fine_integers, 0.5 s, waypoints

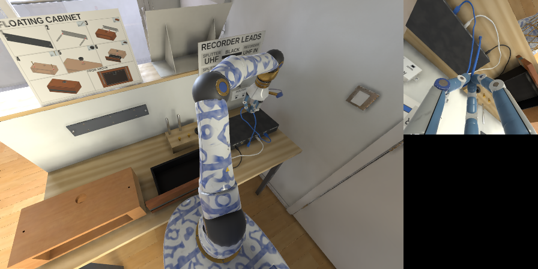R 381 -430 1071, 15 -3 -99, -21 98 -6, 1, tips 0 -10 147, 6 6 148, -4 5 147. Base. Camera 6 107 1567, 55 -37 -75, -55 -83 0
38102,-43003,107085,-3254,29754,-632,66,0,-968,14739,616,553,14757,-443,546,14686,0,0,0

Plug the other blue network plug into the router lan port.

36336,-42274,112029,-4676,29652,-598,621,0,565,13921,-1264,-726,13404,1134,-637,13501,12,-2,4
